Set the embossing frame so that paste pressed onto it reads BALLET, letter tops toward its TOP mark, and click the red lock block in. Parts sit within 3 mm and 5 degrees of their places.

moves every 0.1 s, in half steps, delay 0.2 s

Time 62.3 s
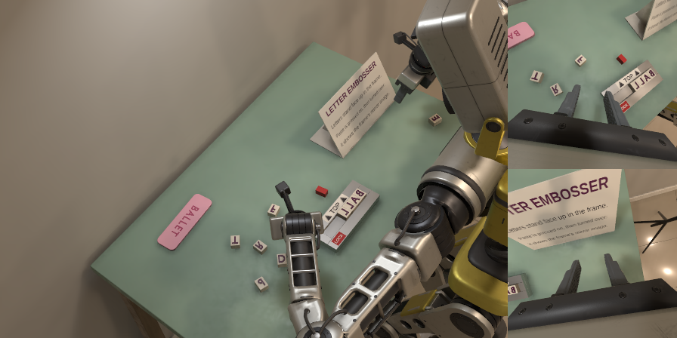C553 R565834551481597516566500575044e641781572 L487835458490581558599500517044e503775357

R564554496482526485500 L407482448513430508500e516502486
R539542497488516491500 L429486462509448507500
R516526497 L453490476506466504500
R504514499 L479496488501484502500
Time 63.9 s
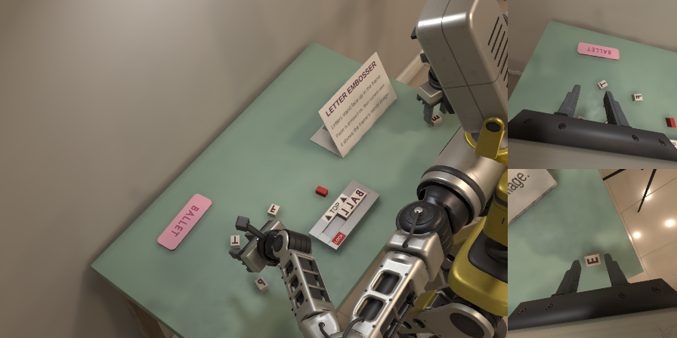C553 R586855549500600500584500555044e653782567 L459830443445570545564500577044e510772351

hold
R500502500
R500500500500500500478
hold
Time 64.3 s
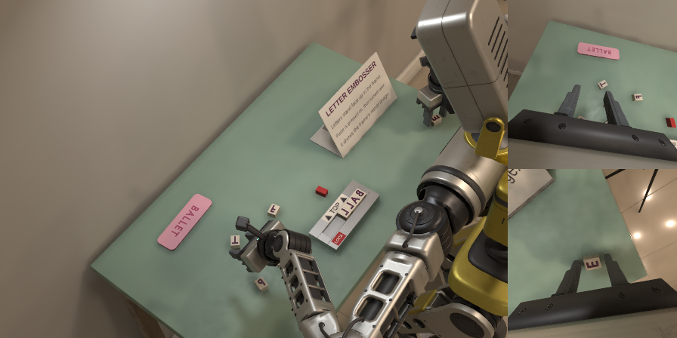C553 R586858549500600500584500555044e652783568 L459830443445570545564500577044e510772351

hold
hold
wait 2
R499484503
R494466502
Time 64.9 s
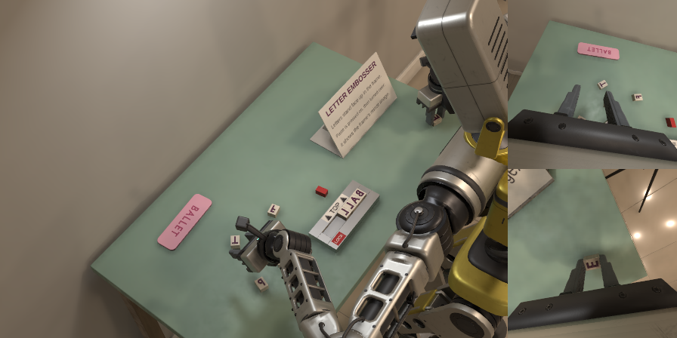C553 R586858549500600500584500555027e652783568 L459830443445570545564500577044e510772351

R486444490500492500500
R476436475500482500500e477492513
R455452450500466500500e437506527
R435476430499450498500
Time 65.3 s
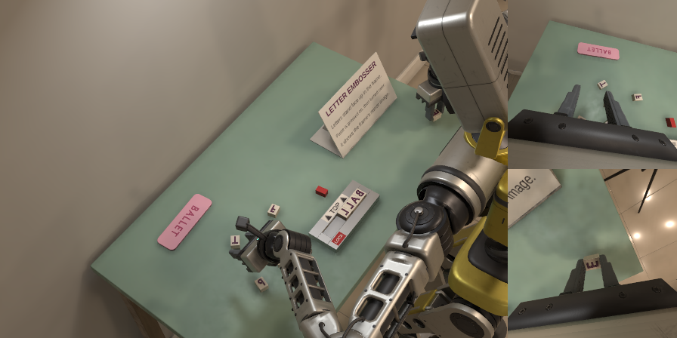C553 R584851549500600500582500557027e652781568 L459830443445570545564500577044e510772351

R422492413499440498500
R418498406500436500500
R414500403501434502500
R414500403498434501500e339522483
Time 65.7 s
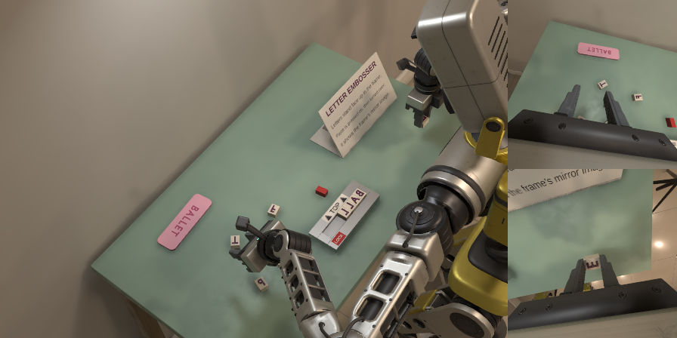C553 R572845535501600500559499581027e632786574 L459830443445570545564500577044e510772351

R414500403498434501500e346512468
R414500403498434501500
R416500401498434501500
R416500402499434503500
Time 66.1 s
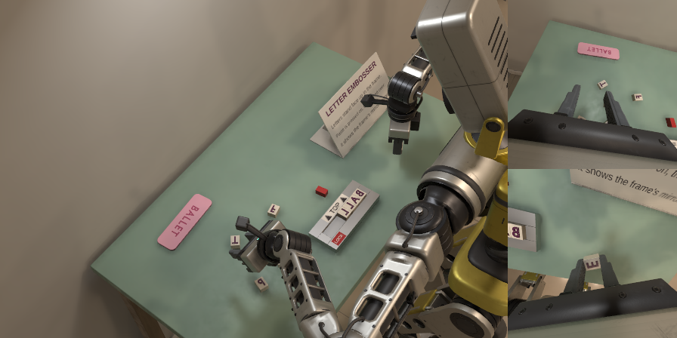C553 R554845515501600501514499599027e598791571 L459830443445571545564500577044e510772351

R414500403499434503500
R413500404499434503500
R415500405498436501500
R418500408498438501500
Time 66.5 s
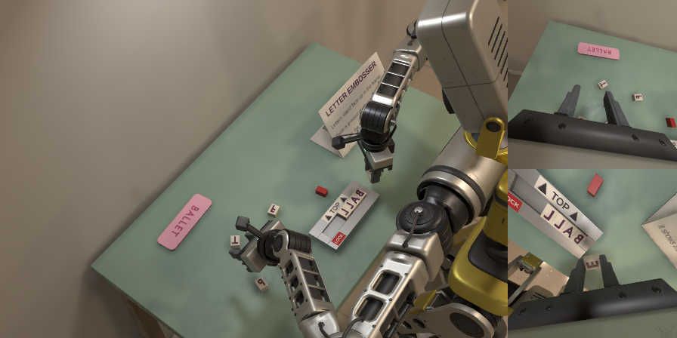C553 R536845494500600500466500594027e571792556 L459830443445571545564500577044e510772351

R432500422499448503500
R448502442499460503500
R470512468499478503500
R485524488500490500500
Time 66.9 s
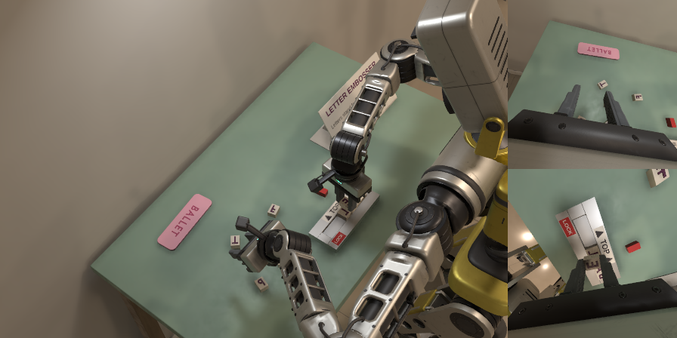C553 R519845475501600500429500570027e555790537 L459830443445571545564500577044e510772351

R496532499
R500530500
R500518500
hold
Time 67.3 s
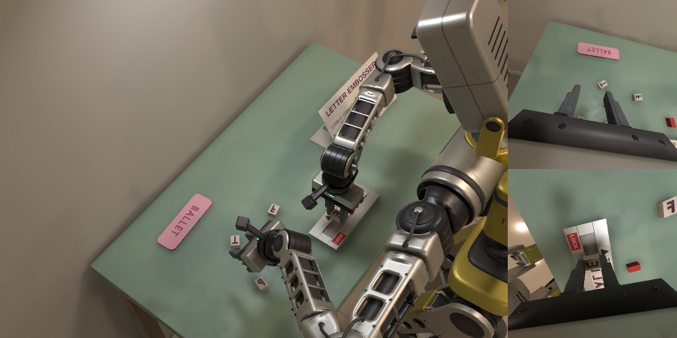C553 R515849470500600501421500562027e553791532 L459830443445570545564500577044e510772351

R500502500
hold
hold
R503502503
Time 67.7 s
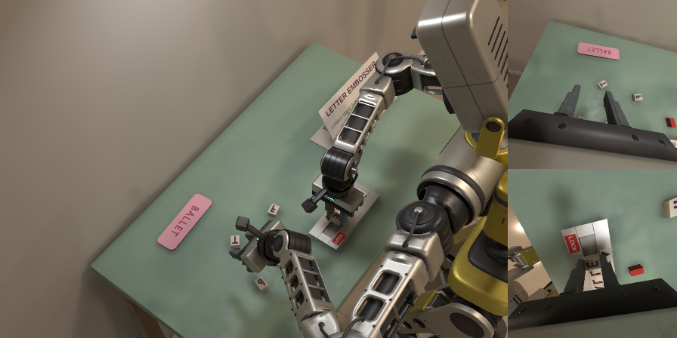C553 R515851470500600500421500562027e553793532 L459830443445570545564500577044e510772351

R506504506499500503500
R504506505
R501508502
R500510500
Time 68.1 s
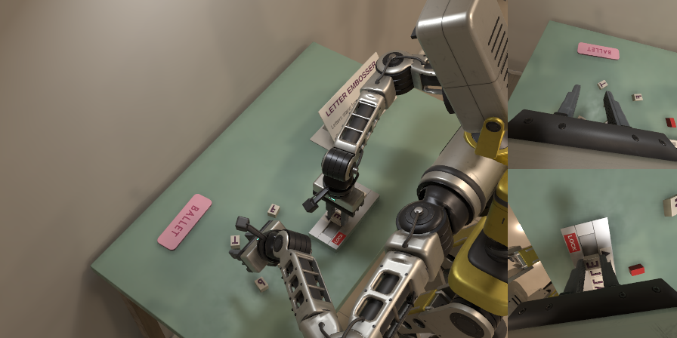C553 R516852471500600500421500562027e553793533 L459830443445570545564500577044e510772351

R500510500
R501508502
R501506502
R501504504
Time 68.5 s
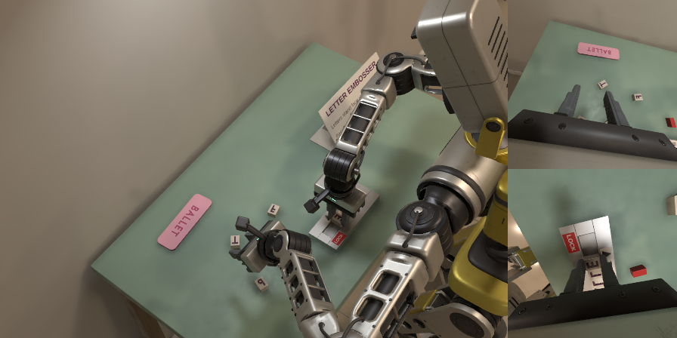C553 R516854471499600500421500562027e554794533 L459830443445570545564500577044e510772351

hold
R503500501
hold
hold
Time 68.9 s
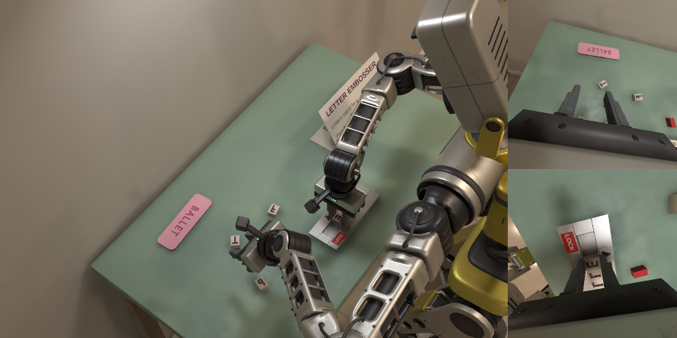C553 R516855472499600500421500562027e554794533 L459830443445570545564500577044e510772351

R501500502499500498517
hold
hold
hold
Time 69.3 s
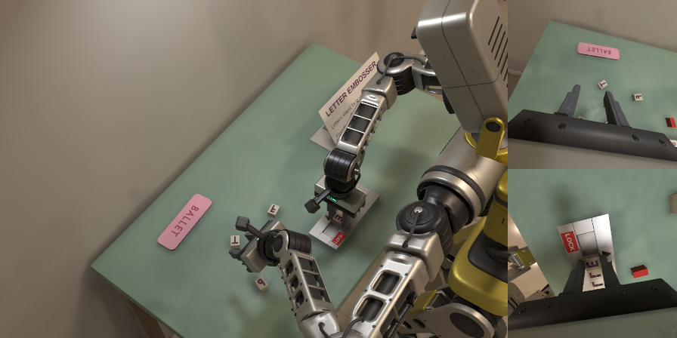C553 R516855472500600499421500562043e554794533 L459830443445570545564500577044e510772351

R499498498 L498500501
R499486498 L496506508499494498500
R500468500 L493514515499484498500
R500446513499504503500 L487528530497466499500
R503430527496510506500 L481540543497450499500
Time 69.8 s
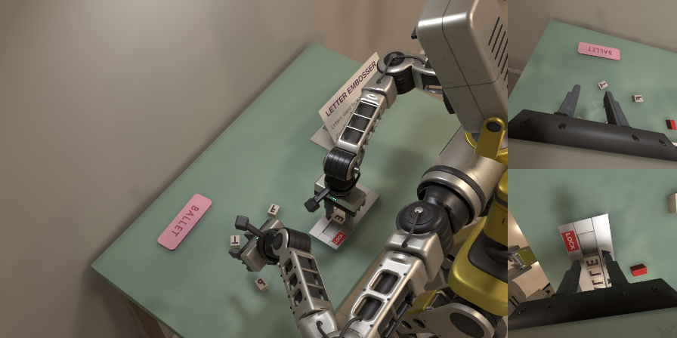C553 R516853472500600500421500562044e554794533 L459831444445571544561500579044e509773352

R504432552489520510500 L475546556499440498500
R507446574484526514500 L475550560499436498500
R510454592483532517500 L479550554499442498500
R510456600482536521500 L484546544499452498500
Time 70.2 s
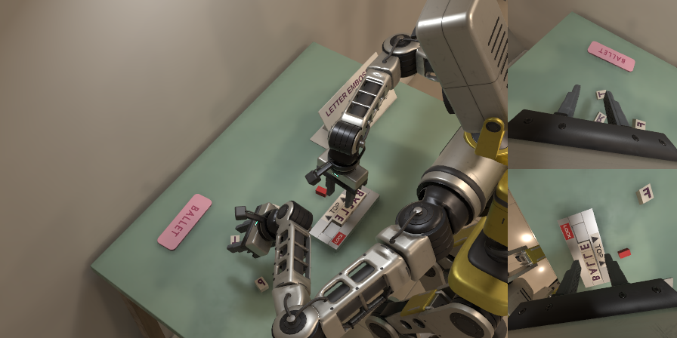C553 R517839480494600494428499570044e557788541 L454839453434572520529500596044e492782368

R510454600483536523500 L490534527499468498500
R510456600485536522500 L496522514499484498500
R510456600487536524500 L499510504500494500500
R509456603488538526500
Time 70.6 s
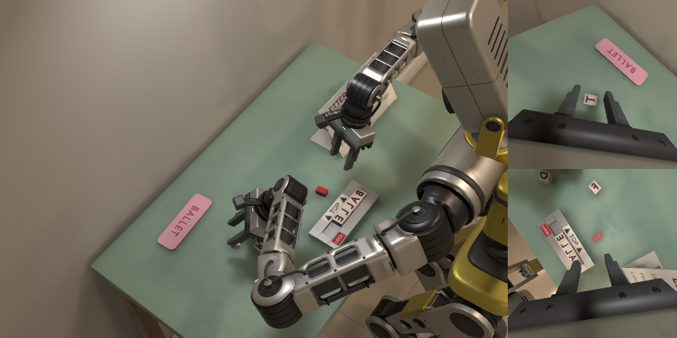C553 R519829501475596485449500586044e576787561 L451848461432573499499500600044e482793391

R509454603490538527500 L500502500
R511454602493536528500
R510456600495536527500
R508456601495536527500
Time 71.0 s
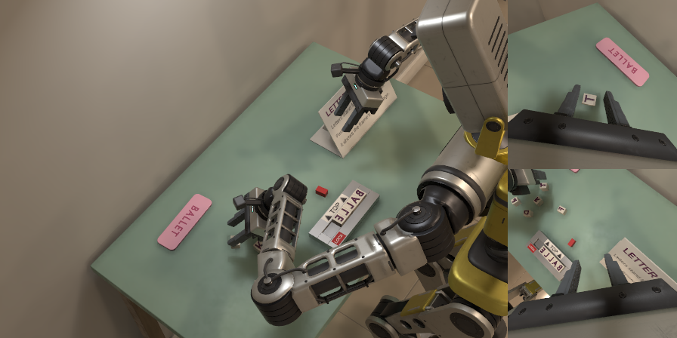C553 R521819523453588488474500597044e599786573 L451849462432573498497500600044e482794392

R509456597499534526500
R508460588501532525500
R506470566500526519500
R504482541500516513500
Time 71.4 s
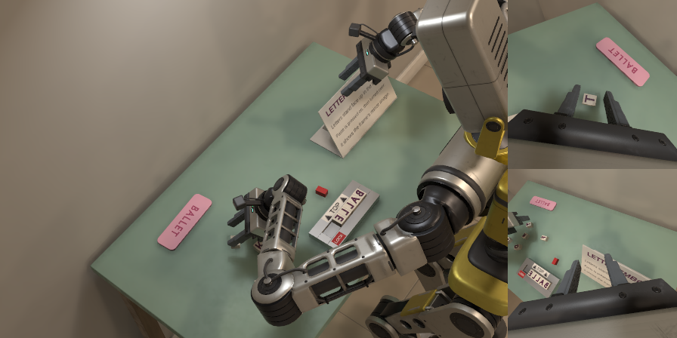C553 R523810544435576500500500600044e620785575 L451849462432573498497500600044e482794392

R501492521
R500498506501502502500
hold
R500500500
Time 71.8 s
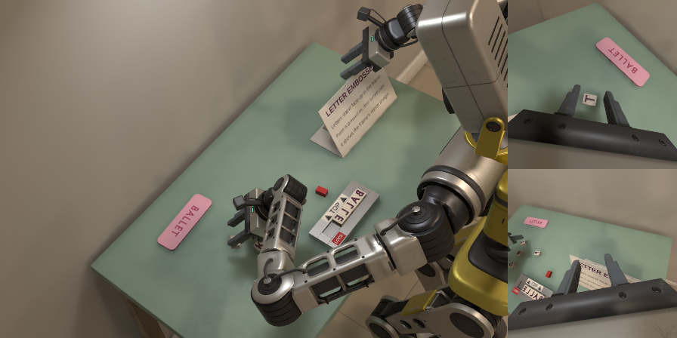C553 R524807552430571507510500600044e628784575 L451849462432573498497500600044e482794392

hold
L501510502
L503522501
L502530499
L500530500
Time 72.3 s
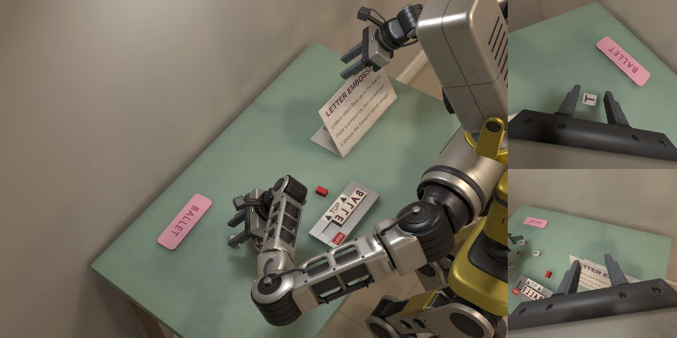C553 R524807552430571507510500599044e628784575 L451850462432573498497500600044e482794393

L500522500
L500514500
hold
L500504500
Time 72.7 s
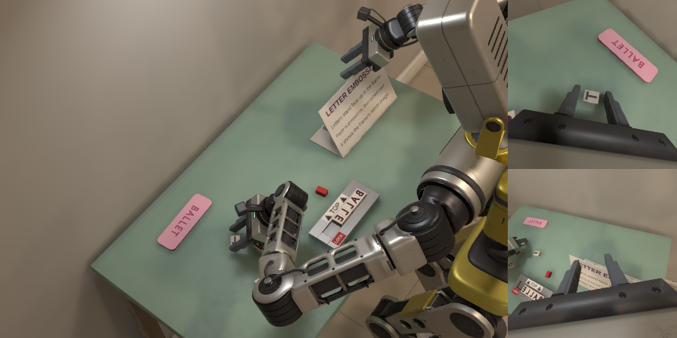C553 R524807552430571507510500599044e628784575 L451856462432573498497500600044e482796393

L500502500500500500478
hold
hold
hold
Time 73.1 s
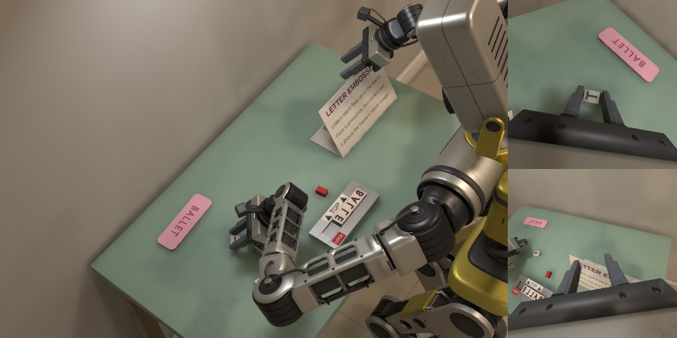C553 R524807552430571507510500599044e628784575 L451857462432573498497500600027e482797394

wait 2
L500484500
L502466499500502500500
L509452501500508500500
L518450502500518500500
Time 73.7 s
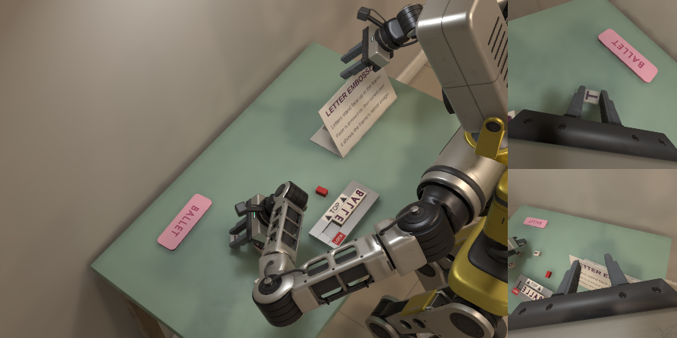C553 R524807552430571507510500599044e628784575 L451854462432573498498500600027e482796393

L535468502500538500500e508470457
L551488505500554500500
L561498506500566500500
L568500507500572500500
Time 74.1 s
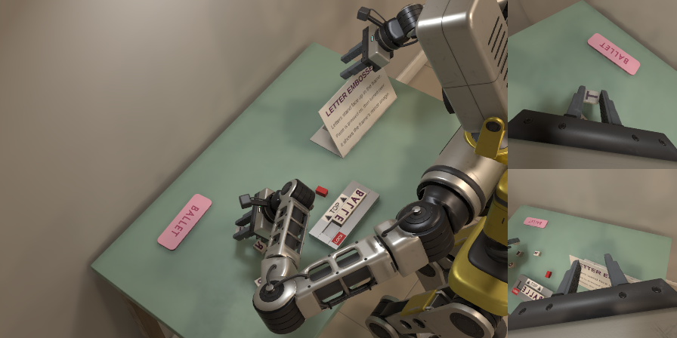C553 R524807552430571507510500599044e628784575 L457846462433573512518500598027e483791388

L570500507500574500500
L570502507500572500500
L568500507502572499500
L568500507499574498500
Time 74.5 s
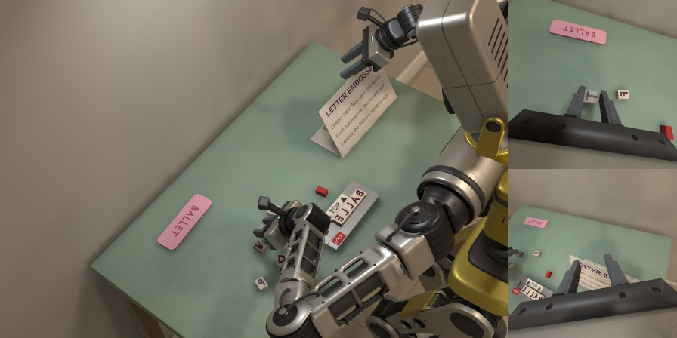C553 R524807552429571507510500599044e628784575 L471846464447573544564501576027e489786373

L568500506499572498500
L566502506499570498500
L562500508500568500500
L558500507502564499500
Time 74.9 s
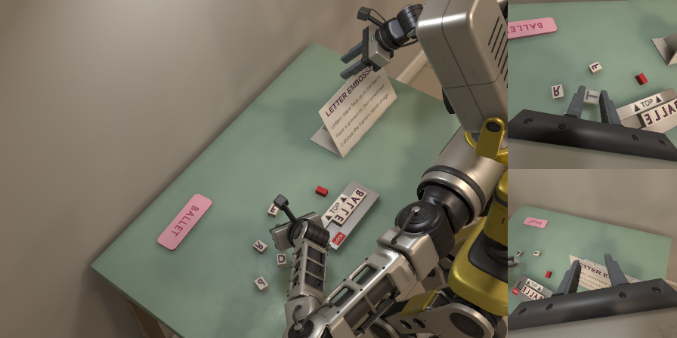C553 R524807552430571507510500599044e628784575 L486846465477574564594500533027e496781363

L557500505500562500500
L560500506500562500500
L562500508500564500500
L564500507502566499500
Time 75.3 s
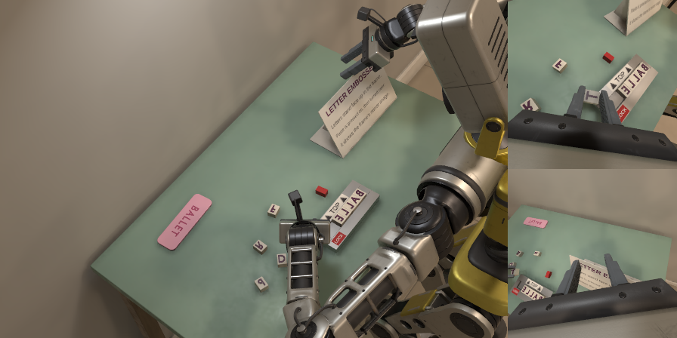C553 R524807552430571507510500599044e628784575 L498846466508574567599500488027e497780362

L557500505502562499500e471508538
L544508504500548500500e472504535
L529512503500530500500
L513516500500514500500
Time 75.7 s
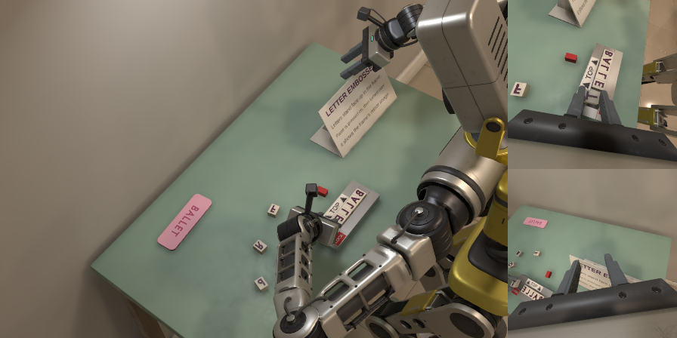C553 R524807552430571507510500599044e628784575 L511846468537573557584500446027e493781367

L504516499
hold
hold
hold
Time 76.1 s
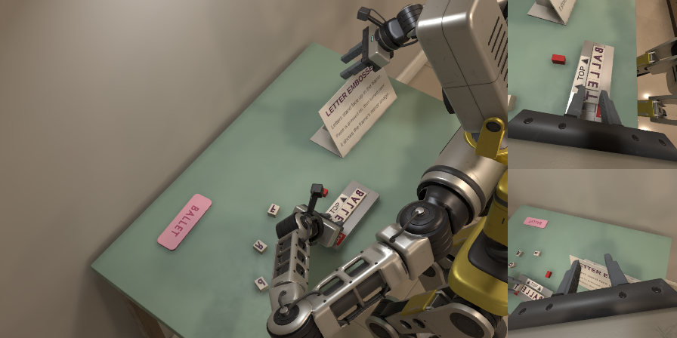C553 R524807552430571507510500599044e628784575 L513850468542573554578500438027e490783371

L500500500
L501504504
L505506507
L504508505
L500508500
L499510498
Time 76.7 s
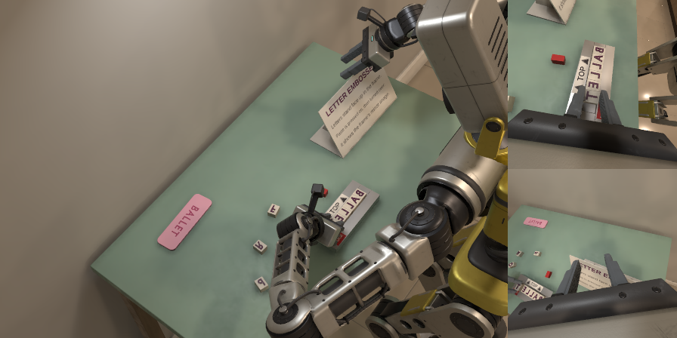C553 R524807552430571507510500599044e628784575 L514850469542573554579500438027e489783372

L500508500
L501506502
L501504504
L503504503
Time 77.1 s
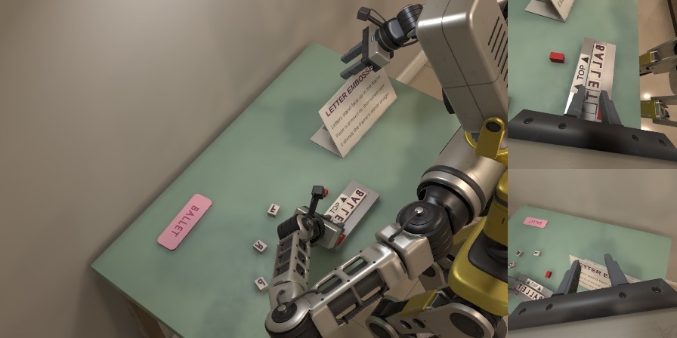C553 R524807552430571507510500599044e628784575 L514852469542573554579500438027e489784373

hold
hold
L500500500500500500517
hold
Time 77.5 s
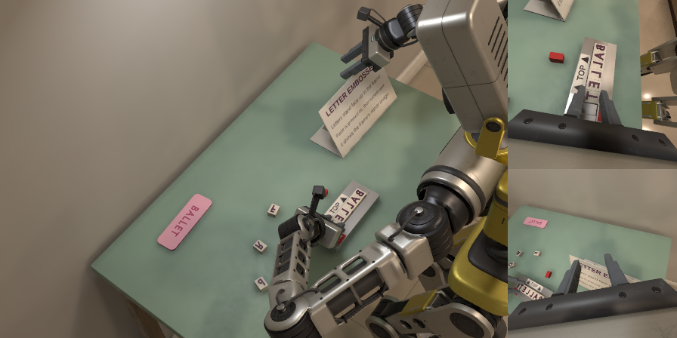C553 R524807552430571507510500599044e628784575 L514853469542573554579500438027e489784373

hold
L500490500
L500476500
L499466509
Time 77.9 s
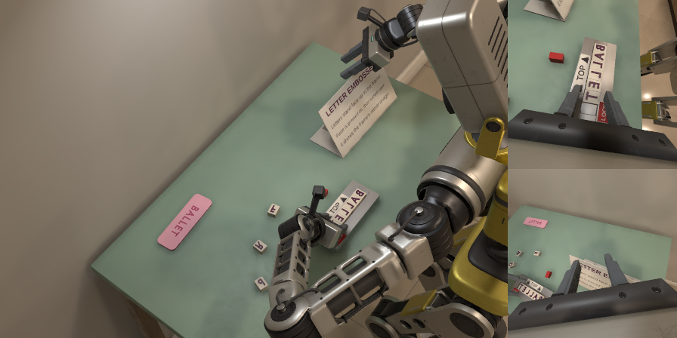C553 R524807552430571507510500599044e628784575 L514853469542573554579500438044e489784373

L497466520500498500500
L490476544500496500500
L486488567500492500500
L480498581500490500500
